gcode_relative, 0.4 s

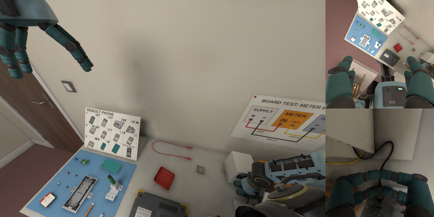R 154 -502 845, -9 -13 -99, 54 82 -16, 0, tips 19 -5 108, 19 6 108, -19 11 107, -19 -10 107. L 470 122 1464, 0 0 -100, 0 -100 0, 112, tips 19 66 131, 19 -66 131, -19 -66 131, -19 66 131. Base. Camera 132 -29 1543, 75 -27 -61, -34 -94 0

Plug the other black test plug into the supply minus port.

T1 G91 G1 X0.8 Y-1.2 Z-0.9
T2 G91 G1 X-0.7 Y0.5 Z0.0
